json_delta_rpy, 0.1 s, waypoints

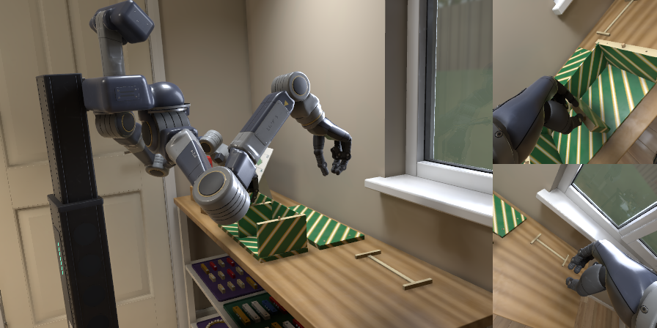R 401 -449 1093, 0 0 -100, 99 -17 0, 14, tips 15 32 125, 23 61 126, 6 61 126, -10 40 66, -22 39 60. L 446 8 913, 1 -1 -100, -86 50 -1, 6, tips 14 -32 123, 15 -62 126, 6 -43 74, -10 -40 66, -21 -39 60. Base. Camera -341 -1223 1330, 53 83 -20, 83 -55 -6

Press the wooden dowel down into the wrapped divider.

{"right": {"position": {"x": 0.9, "y": 0.0, "z": -0.2}, "rotation": {"roll": -0.1, "pitch": 0.1, "yaw": 0.0}, "thumb": {"thumb_x": -0.3, "thumb_y": 0.1, "thumb_z": 0.2}, "middle": {"middle_x": 0.0, "middle_y": 0.1, "middle_z": 0.1}, "ring": {"ring_x": 0.0, "ring_y": 0.0, "ring_z": -0.1}, "little": {"little_x": 0.4, "little_y": -0.6, "little_z": -1.6}}, "left": {"position": {"x": -0.2, "y": 0.7, "z": -27.1}, "rotation": {"roll": 0.2, "pitch": 0.5, "yaw": 0.0}, "thumb": {"thumb_x": 1.7, "thumb_y": -0.6, "thumb_z": 1.2}, "index": {"index_x": 0.8, "index_y": 1.1, "index_z": 0.2}, "middle": {"middle_x": -0.1, "middle_y": -0.1, "middle_z": 0.2}, "ring": {"ring_x": 0.0, "ring_y": 0.0, "ring_z": 0.2}, "little": {"little_x": -0.5, "little_y": 0.4, "little_z": -0.7}}, "base": {"forward": 0.5, "left": 0.5, "turn_left": 0.0}}
